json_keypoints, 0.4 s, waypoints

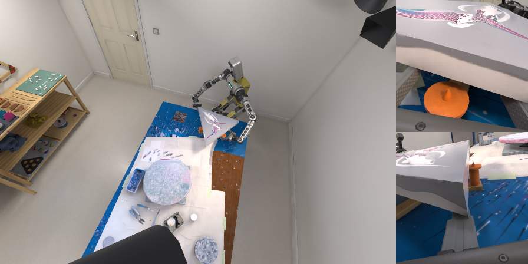R 561 140 841, 8 99 -14, 99 -7 9, 0. L 400 523 840, 55 -80 -24, -83 -55 -6, 110. Base. Camera 1152 1414 2489, -24 -50 -83, -94 33 7
{"right": {"points": [551.5, 22.0, 857.9, 551.3, 141.1, 840.3, 571.2, 139.7, 842.0]}, "left": {"points": [334.2, 619.0, 868.3, 346.1, 487.0, 835.8, 454.1, 558.8, 843.4]}, "base": [0.0, 0.0, 0.000]}

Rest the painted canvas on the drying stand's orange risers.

{"right": {"points": [551.5, 22.1, 843.9, 551.1, 141.2, 826.4, 571.3, 139.8, 828.1]}, "left": {"points": [334.7, 617.9, 854.8, 346.6, 486.0, 822.1, 454.7, 557.8, 830.3]}, "base": [0.0, 0.0, 0.001]}
